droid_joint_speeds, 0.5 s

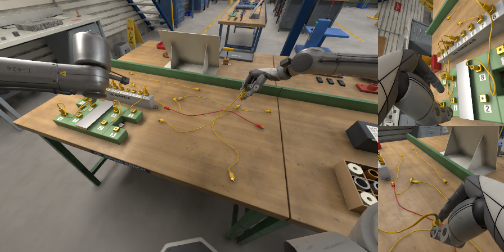R joints 76 90 -80 111 111 -32 28, 635 -329 170, -10 50 -86, 98 20 0, 2, tips 16 37 135, 17 62 136, 7 49 67, -11 47 60. L joints 97 63 -93 122 56 -94 75, 650 260 215, -1 52 -86, -100 -7 -3, 16, tips 15 -28 134, 16 -73 136, 7 -47 80, -11 -43 71. Torso joints 686. Base. Head -9 46. Camera 135 -13 535, 69 -10 -72, -15 -99 0

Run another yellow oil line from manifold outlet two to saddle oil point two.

[0.01, 0.01, -0.03, 0.08, -0.10, 0.05, 0.11, 1.00, 0.000, 0.000, 0.000, 0.000, 0.000, 0.000, 0.000, 0.000, 0.000, 0.000, 0.000, 0.000, 0.02, -0.72, -0.23, -0.37, -0.19, -0.23, -0.11, 0.85, 0.000, 0.000, 0.000, 0.000, 0.000, 0.000, 0.000, 0.000, 0.000, 0.000, 0.000, 0.000, 0.000, 0.000, 0.000, 0.000, 0.00, 0.00]
